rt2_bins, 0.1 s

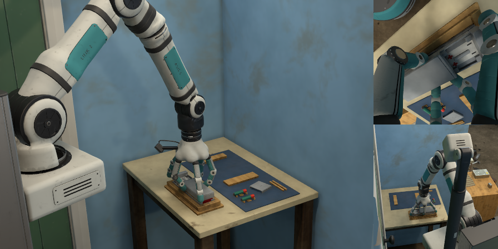R 555 19 41, 0 0 -100, 97 -24 0, 50, tips 0 -33 146, 94 -31 142, 19 27 146, -19 27 146, -93 -30 144. Camera -486 -1097 828, 63 69 -36, 72 -69 -4

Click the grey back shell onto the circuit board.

0 128 128 127 128 128 128 199 128 128 128 128 128 128 128 128 128 128 128 128 128 128 128
